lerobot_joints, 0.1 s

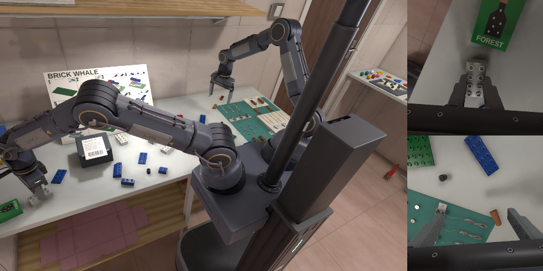R joints -21 48 -19 83 -7 54 77, 541 -138 922, 0 0 -100, 90 43 -1, 103. L joints 67 46 6 60 -15 56 -122, 296 713 833, 0 0 -100, 90 44 0, 25. Torso joints 539. Base. Camera -347 538 1551, 64 -44 -63, -47 -87 13
{"right_j1.pos": -21.4, "right_j2.pos": 48.3, "right_j3.pos": -19.3, "right_j4.pos": 82.9, "right_j5.pos": -7.1, "right_j6.pos": 53.6, "right_j7.pos": 76.6, "right_grip.pos": 94, "left_j1.pos": 67.5, "left_j2.pos": 46.5, "left_j3.pos": 5.8, "left_j4.pos": 60.0, "left_j5.pos": -15.2, "left_j6.pos": 56.3, "left_j7.pos": -121.8, "left_grip.pos": 22, "t1.pos": 538.5, "forward.pos": 0.0, "left.pos": 0.0, "turn_left.pos": 0.0}

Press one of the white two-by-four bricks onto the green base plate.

{"right_j1.pos": -21.4, "right_j2.pos": 48.2, "right_j3.pos": -19.3, "right_j4.pos": 83.0, "right_j5.pos": -7.1, "right_j6.pos": 53.6, "right_j7.pos": 76.5, "right_grip.pos": 94, "left_j1.pos": 66.9, "left_j2.pos": 42.5, "left_j3.pos": 5.9, "left_j4.pos": 63.3, "left_j5.pos": -15.1, "left_j6.pos": 57.0, "left_j7.pos": -121.1, "left_grip.pos": 10, "t1.pos": 538.6, "forward.pos": 0.0, "left.pos": 0.0, "turn_left.pos": 0.0}
